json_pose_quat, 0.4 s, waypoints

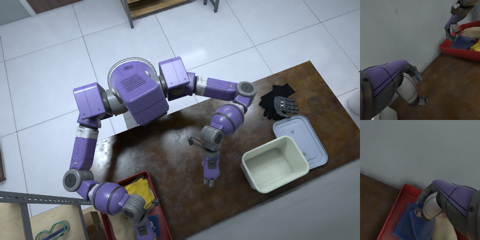R 659 -118 73, 3 6 -100, 99 -12 3, 8, tips 16 38 123, 23 60 124, 6 61 124, -10 43 55. L 519 185 143, 10 -3 -99, -96 25 -11, 44, tips 15 -17 124, 24 -76 125, 7 -76 125, -10 -40 66. Base. Camera 611 31 1200, -33 11 -94, 33 94 0
{"right": {"position": [0.659, -0.118, 0.073], "rotation": [0.012, -0.748, -0.663, -0.033], "gripper": 0.008, "thumb": [0.016, 0.038, 0.123], "index": [0.023, 0.060, 0.124], "middle": [0.006, 0.061, 0.124], "ring": [-0.010, 0.043, 0.055]}, "left": {"position": [0.519, 0.185, 0.143], "rotation": [0.032, -0.610, 0.790, -0.042], "gripper": 0.044, "thumb": [0.015, -0.017, 0.124], "index": [0.024, -0.076, 0.125], "middle": [0.007, -0.076, 0.125], "ring": [-0.010, -0.040, 0.066]}, "base": [0.000, 0.000, 0.000]}

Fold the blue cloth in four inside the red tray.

{"right": {"position": [0.656, -0.122, 0.085], "rotation": [0.012, -0.748, -0.662, -0.033], "gripper": 0.000, "thumb": [0.016, 0.044, 0.121], "index": [0.023, 0.057, 0.123], "middle": [0.007, 0.057, 0.123], "ring": [-0.010, 0.042, 0.056]}, "left": {"thumb": [0.015, -0.018, 0.124]}}
